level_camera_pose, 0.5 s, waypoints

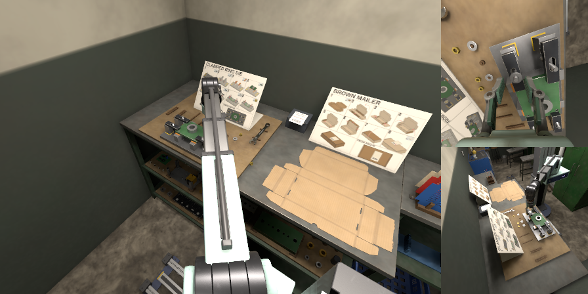R -45 663 832, 0 100 0, -76 0 -64, 40. Base. Camera 792, 0 70 72, 100 0 0
R489666458500600500424500436040 B500500500

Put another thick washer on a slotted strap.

R488672483500600500424500436040
